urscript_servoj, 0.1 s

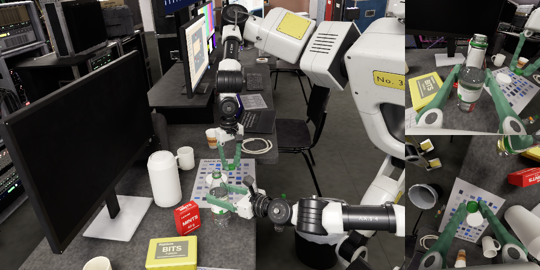R joints -21 127 26 120 -53 6 -115, 456 -439 193, 1 0 -100, 99 -16 1, 30. L joints 77 -8 -69 56 -19 8 -141, 607 -330 199, 21 -96 -18, -98 -21 0, 58. Torso joints 445. Camera 1073 339 833, -48 -75 -45, -81 58 -9
servoj([-0.3628, 2.2174, 0.4479, 2.1020, -0.9277, 0.1058, -2.0056]) # right
rq_move(194) # right
servoj([1.3504, -0.1473, -1.2129, 0.9827, -0.3233, 0.1318, -2.4593]) # left
rq_move(136) # left
set_torso([0.445])

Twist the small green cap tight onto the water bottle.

servoj([-0.2471, 2.2654, 0.4653, 2.0958, -0.9877, 0.2408, -2.0922]) # right
rq_move(255) # right
servoj([1.3509, -0.1454, -1.2124, 0.9880, -0.3242, 0.1277, -2.4575]) # left
rq_move(156) # left
